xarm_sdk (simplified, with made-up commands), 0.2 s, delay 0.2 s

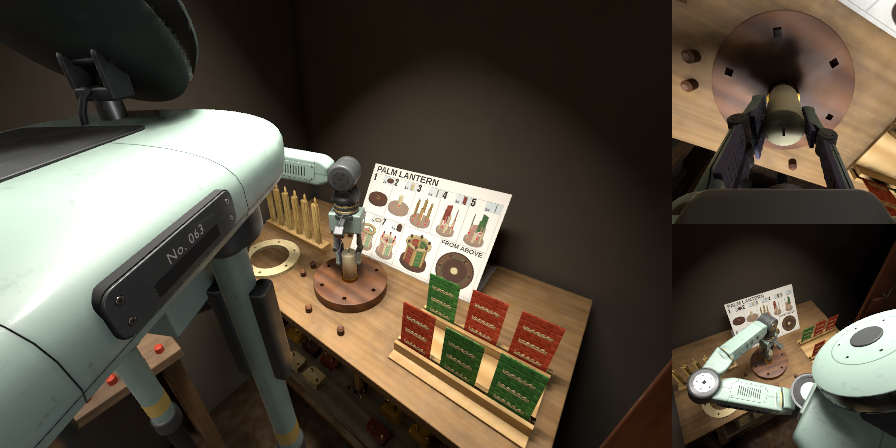R 518 -192 108, 0 0 -100, -10 -100 0, 39. Base. Camera -148 -327 631, 83 21 -52, 20 -98 -7
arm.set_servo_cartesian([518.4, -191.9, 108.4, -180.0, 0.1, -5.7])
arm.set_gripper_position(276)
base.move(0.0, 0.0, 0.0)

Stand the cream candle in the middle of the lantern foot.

arm.set_servo_cartesian([518.5, -191.9, 103.0, -180.0, 0.1, -5.7])
arm.set_gripper_position(8)
